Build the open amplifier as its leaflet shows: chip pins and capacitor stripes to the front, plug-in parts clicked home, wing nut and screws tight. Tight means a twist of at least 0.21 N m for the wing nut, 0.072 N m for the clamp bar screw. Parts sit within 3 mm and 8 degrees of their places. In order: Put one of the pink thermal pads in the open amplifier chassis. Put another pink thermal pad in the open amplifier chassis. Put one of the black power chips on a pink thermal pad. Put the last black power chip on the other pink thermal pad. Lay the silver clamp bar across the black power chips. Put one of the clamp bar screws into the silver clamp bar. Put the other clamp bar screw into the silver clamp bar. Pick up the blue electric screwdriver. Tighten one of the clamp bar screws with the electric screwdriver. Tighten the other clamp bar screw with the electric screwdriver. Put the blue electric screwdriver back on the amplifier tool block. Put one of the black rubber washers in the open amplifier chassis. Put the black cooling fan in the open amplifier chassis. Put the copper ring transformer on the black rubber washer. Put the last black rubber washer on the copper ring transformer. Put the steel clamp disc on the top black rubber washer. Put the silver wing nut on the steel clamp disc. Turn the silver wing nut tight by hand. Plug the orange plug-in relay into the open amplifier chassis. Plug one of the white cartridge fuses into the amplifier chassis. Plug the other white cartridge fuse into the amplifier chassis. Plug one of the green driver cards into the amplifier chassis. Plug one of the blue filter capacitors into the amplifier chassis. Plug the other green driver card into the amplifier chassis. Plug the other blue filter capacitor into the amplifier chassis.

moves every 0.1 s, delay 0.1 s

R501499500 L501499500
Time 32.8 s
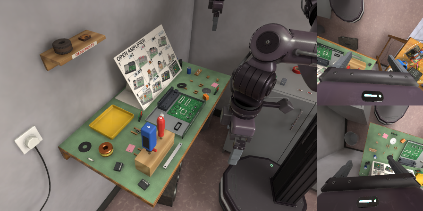C544 R576629536500600500480500402110e649539536 L551627343500600500480500402110e618546311

R502497500 L502497500
R502491500e497492499 L502491500e498491501
R502483500e497483499 L502483500e497482501
R501477500e497478499 L502477500e497477502
R502474500e497477498 L502473500e498476503
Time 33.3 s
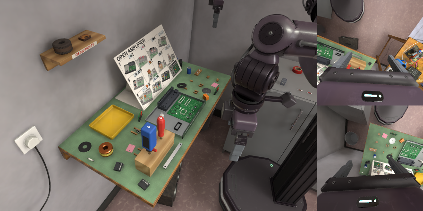C544 R576623536500600500480500402110e650535536 L551622343500600500480500402110e618542311

R501475500e497478498 L501474500e498476503
R501478500e497479499 L501478500e498477503
R501480500e497480499 L501480500e497479502
R501480500e497480499 L501480500e497480501
R502481500e497480499 L502481500e497480501
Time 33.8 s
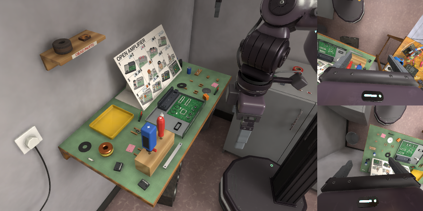C544 R576611536500600500480500402110e650523536 L551609343500600500480500402110e618530311

R502485500e496482501 L502485500e497481501
R502492500e496490501 L502492500e496488501
Re496497500 Le497495501
hold
hold
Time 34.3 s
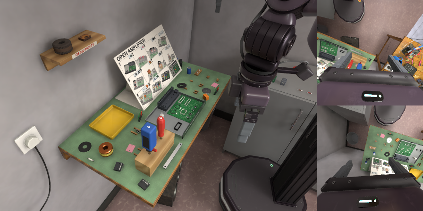C544 R576606536500600500480500402110e649516536 L551605343500600500480500402110e618523311

R501499500 L501499499
hold
L502499499
L502499498500501500500
L502500495501502501500
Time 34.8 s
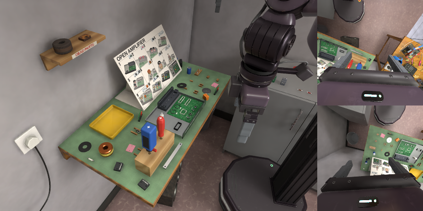C544 R576606536500600500480500402110e649516536 L551604343500600500479500402110e618523311

L503501491501503501500
L504502488501504501500
L504503486501505501500e507503496
L505504484502507502500e509504495
L506505483502508502500
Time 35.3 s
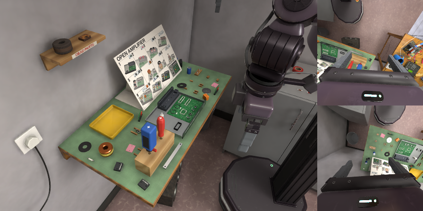C544 R576606536500600500480500402110e649516536 L552606337498600502472502404110e621525308

L507508483502509502500
L507511484503511502500
L508514485504513502500
L508517487504515502500
L508519491504516503500e509521490
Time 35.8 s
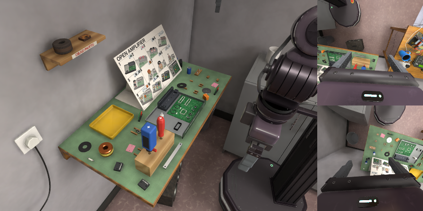C544 R576606536500600500480500402110e649516536 L555612328496599509452506413110e628532302

L508521496504518503500e505526490
L508524501504521503500e503527491
L507526505504523504500e500528493
L505526510504524504500e497529494
L503526516504526504500e493530495
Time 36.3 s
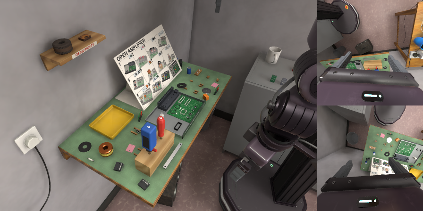C544 R576606536500600500480500402110e649516536 L558626327496598520422509439110e632545297

L502526520504529505500e490530497
L500525524504531506500e486529499
L499523527503532507500e483525501
L498521528502533507500
L497518529501533507500
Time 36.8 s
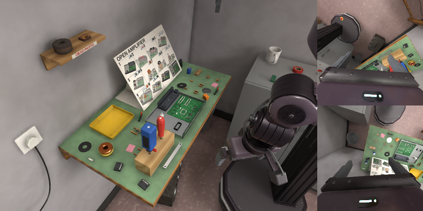C544 R575606536500600500480500402110e649516536 L557640340500596528400503493110e627559296

L496516528501534507500e478519506
L496513526500534508500e476512507
L495510524499534508500e475506508
L495508522497533508500e475501509
L494505517496532508500e475499510
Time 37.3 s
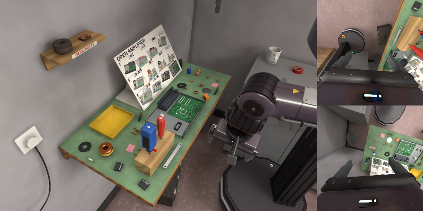C544 R576606536500600500480500402110e649516536 L555648354505596526417490555110e615567300

L494504514496531507500e476498511
L494503510495529506500e477495511
L494501507495527506500e480492510
L493499504495525506500e483493509
L494498501494523505500e484492509
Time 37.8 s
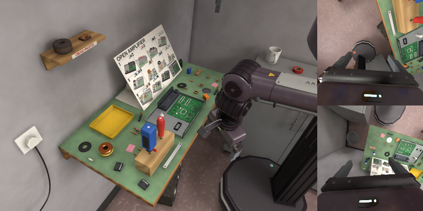C544 R575606536500600500480500402110e649516536 L551650360505599515461488591110e604564305

L494498499494520504500e486490509
Re496500498 L494497498495517503500e487490509
L495497497495514502500e489492508
L496497497495512502500e491493506
L497497497496509502500e494494504
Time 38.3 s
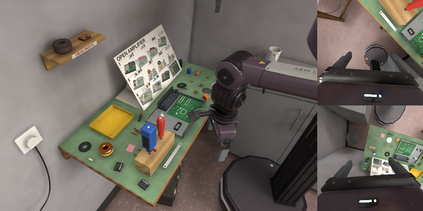C544 R576606536500600500480500402110e650516536 L547649360502600503495497600110e598559309

L498498498498506501500
L500499499499503501500
hold
L501499499500500500500
hold
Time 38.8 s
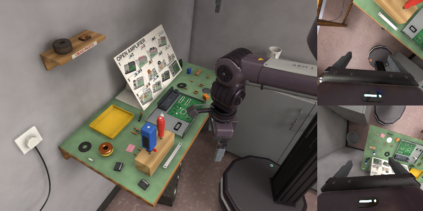C544 R576606536500600500480500402110e650516536 L546649359500600500503500600110e597558310

hold
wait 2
L502499500
L503498500
hold
hold
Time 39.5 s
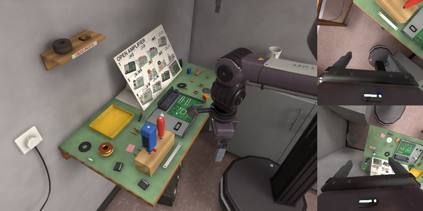C544 R576606536500600500480500402110e650516536 L546648359500600500503500600110e597558310

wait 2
R503499503
R505500507501499501500
R507500511501498501500
R510500515501497501500
R513501520502497501500
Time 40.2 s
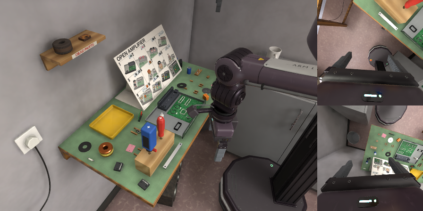C544 R577606539499600501481501402110e651517537 L546648359500600500503500600110e597558310

R516502523502496501500e512500503
R519504525502495501500e514500503
R521506526502494501500e517503505
R524508526502493501500e518505507
R527511525502491501500e520507507
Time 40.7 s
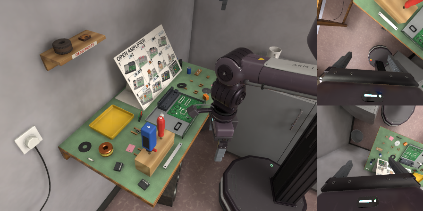C544 R586608551497600504490504401110e661518540 L546648359500600500503500600110e597558310

R529515524502490501500e521510508
R530519520501489500500e521513508
R531523516500488499500e520515508
R530527511500486499500e519517508
R529530504499484499500e519521509
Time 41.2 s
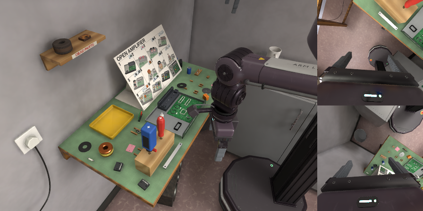C544 R601618563495600505510505401110e674524544 L546648359500600500503500600110e597558310

R527534497498482499500e518526510
R523537491497480500500e515527509
R519538484497478500500e512528509
R516539477496476500500e509531509
R511538471496474500500e505534509
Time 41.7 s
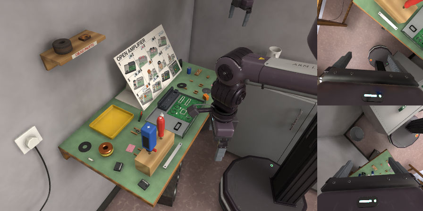C544 R614637560495600498545501411110e685537548 L546648359500600500503500600110e597558310

R507537465496471501500e501534508
R504534461497470502500e498532507
R502532458497469502500e492531506
R499528457497467503500e489527506
R499524457497466503500e486526505
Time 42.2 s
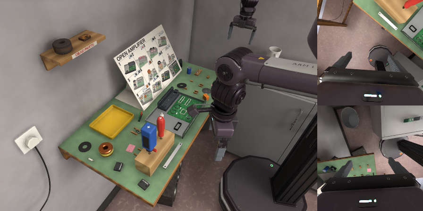C544 R617658541496599489585497448110e685554552 L546648359500600500503500600110e597558311

R498519458498466504500
R499518459500466504500
R499514462500466504500e480519503
R499511467501467504500e478516502
R500509471502468504500e477510501
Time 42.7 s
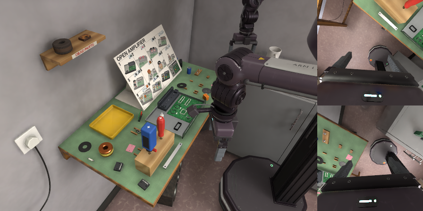C544 R615669519499599485599503511110e677566554 L546648359500600500503500600110e597558310

R501507475502469504500e476505501
R503505479503470503500e476502500
R503503484504471503500e478502499
R504503487504474502500e480500500
R504502491503477502500e483498499
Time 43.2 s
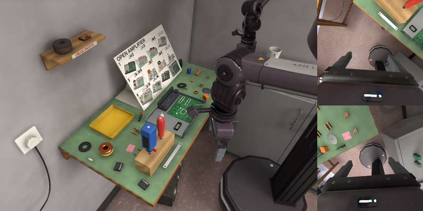C544 R614673506500600490576506565110e665569554 L546648359500600500503500600110e597558310

R504501494503480502500e484496498
R504501496504482501500e483496498
R503500498504484501500e486498498
R503500499503487501500
R502500500502490500500e492498500
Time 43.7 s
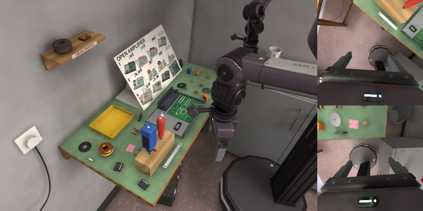C544 R616674502500600497546502589110e657567554 L546648359500600500503500600110e597558310

R502499500501493500500
R502499501501496500500
R502500500
hold
hold
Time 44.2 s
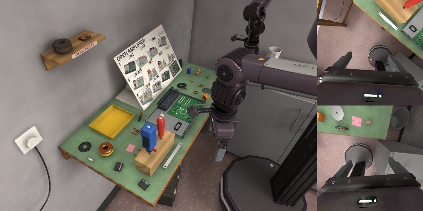C544 R616674503501600500535500594110e655567554 L546648359500600500503500600110e597558310

hold
hold
hold
R502499500
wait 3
B503502498
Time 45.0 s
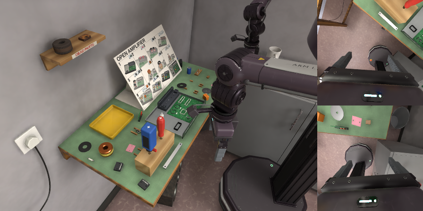C544 R616674502501600500535500594110e655567554 L546648359500600500503500600110e597558310

B509506493
L500500500 B518512486
B526518479
B533523474
B540526469
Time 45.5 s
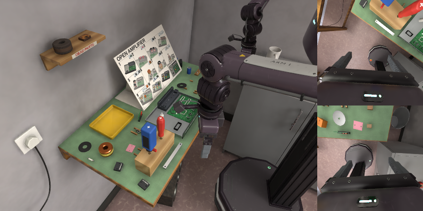C544 R611674502500600500540500592110e652567551 L534648362500600500508500600110e584558311

B545529466
B547530464
B548531462
B549531461
B547531463
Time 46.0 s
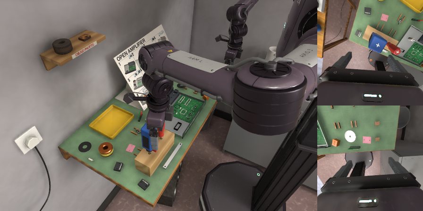C544 R593674499501600500552500586110e642567543 L497648371500600500522500598110e543558313

B544529465
B540526469
B534522474
B527518479
R504500501500500501500 B519513484
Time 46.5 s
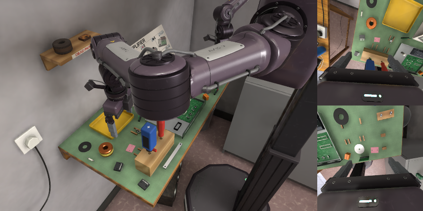C544 R578674499501600500562500579110e632567536 L467649383501600500533500594110e505558321

B511508491
hold
R503499500
hold
hold
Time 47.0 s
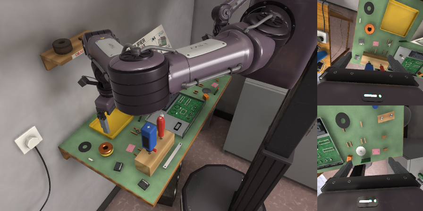C544 R577674499500600500563500577110e631567535 L463648386500600500535500594110e496558323

hold
hold
hold
hold
hold
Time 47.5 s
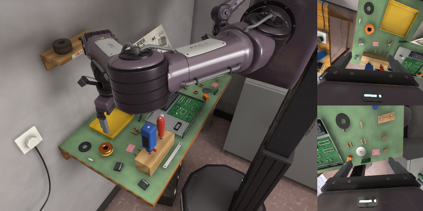C544 R576674499500600500563500577110e630567535 L463649386500600500535500594110e495558324

L504509501500500500460
L505522504500500500460
L506536506500500500460
L507546508
L509554509500501501460
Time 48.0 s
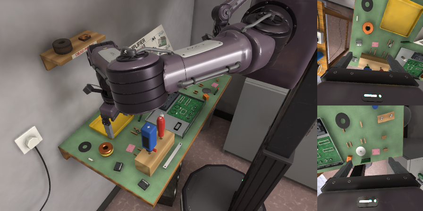C544 R576674499500600500563500577110e630567535 L465660388501600500535500594098e494561326

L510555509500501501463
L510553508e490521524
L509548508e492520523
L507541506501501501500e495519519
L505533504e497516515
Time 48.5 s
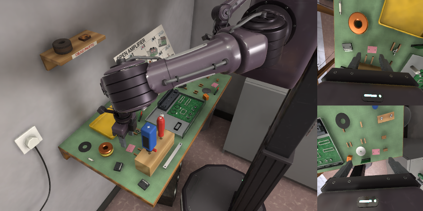C544 R576674499500600500563500577110e630566535 L469689393500600499536501593054e489572338

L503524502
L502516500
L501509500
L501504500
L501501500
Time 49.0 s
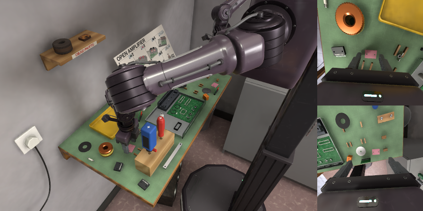C544 R576674499500600500563500577110e630567535 L470700394500600500537500593054e488578343

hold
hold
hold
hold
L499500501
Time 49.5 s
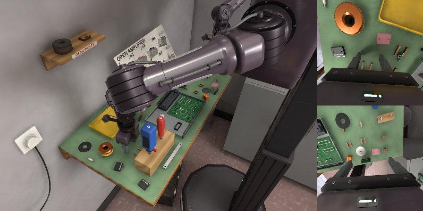C544 R576674499500600500563500577110e630567535 L470700394500600500537500593054e488578343

L498501503
L498501504
L499501504
L499501503
L498502503
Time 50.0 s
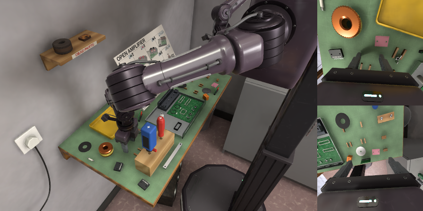C544 R576674499500600500563500577110e630567535 L469701396500600500537500593054e488579345

L498503503
L499503503
L500504501
L500504500
L500505500
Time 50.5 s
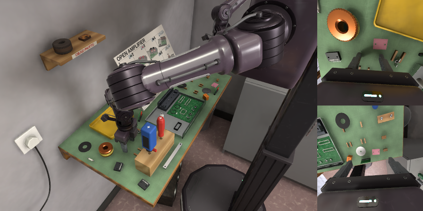C544 R576674499500600500563500577110e630567535 L468703398500600500537500593054e488581348

L501499499
hold
L499500500
hold
hold
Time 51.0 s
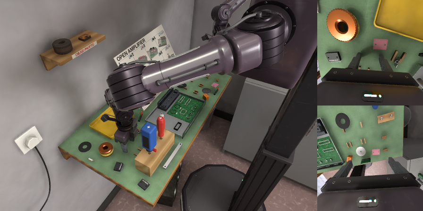C544 R576674499500600500563500577110e630567535 L468703398500600500537500593054e488581348

hold
L501499499500500500480
hold
hold
hold
hold
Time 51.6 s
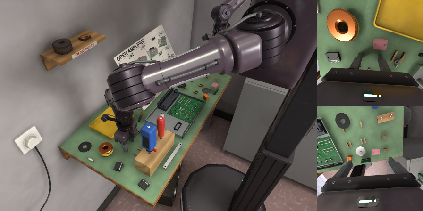C544 R576674499500600500563500577110e630567535 L468703398500600500537500593040e488581348

hold
hold
hold
L501500500500500500520
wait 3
L501499499
hold
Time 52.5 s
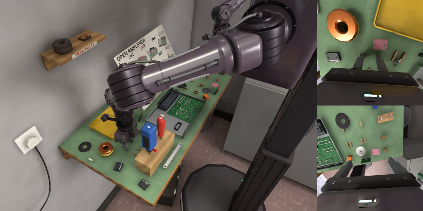C544 R576674499500600500563500577110e630567535 L468703398500600500537500593042e488581348

L501498499
L501493499
L501489499
L500492500
hold
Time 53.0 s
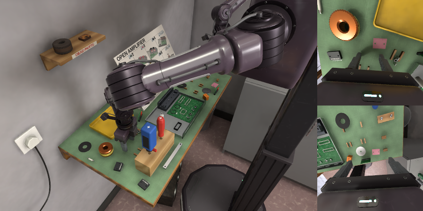C544 R576674499500600500563500577110e630567535 L468701398500600500537500593054e488579347

hold
hold
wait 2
L501500498
hold
hold
